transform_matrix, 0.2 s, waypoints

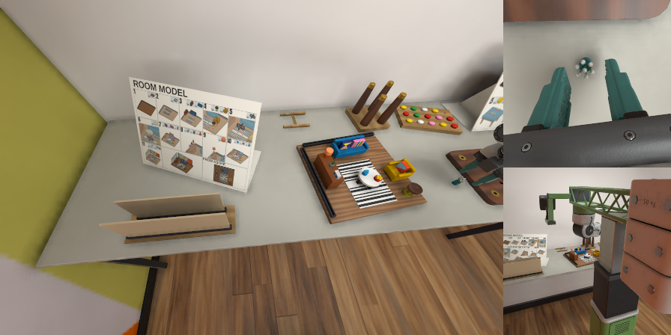R 759 -556 62, 4 -19 -98, -98 -20 0, 38. Base. Head -3 57. Camera 512 191 561, 54 -3 -84, -5 -100 0
matrix: 0.193 -0.980 0.036 0.759 -0.961 -0.197 -0.194 -0.556 0.197 0.003 -0.980 0.062; gripper: 0.038
base: 0.000 0.000 0.000
head: -0.052 1.001

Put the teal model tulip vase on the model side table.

matrix: 0.208 -0.977 0.048 0.762 -0.958 -0.214 -0.193 -0.555 0.199 -0.005 -0.980 0.048
